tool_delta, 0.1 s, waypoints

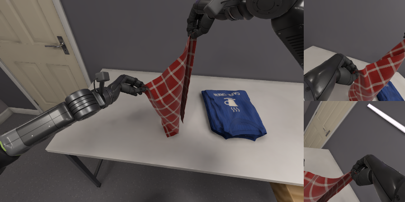R 131 161 452, -10 90 42, -40 -42 81, 0, tips 16 48 121, 21 58 125, 4 56 124, -12 53 122, -28 55 109. L -35 343 413, 86 46 23, 19 13 -97, 0, tips 17 -43 123, 21 -54 125, 4 -49 125, -12 -47 122, -28 -49 110. Base. Head -3 45. Camera 1484, 0 71 71, 100 0 0

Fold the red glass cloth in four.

R495504511501497515500t501507498i500492497m500499499r500500500l500500500 L500474479499482509500t500488495i499507497m500505498r500500500l500499500 B500500500 E501502
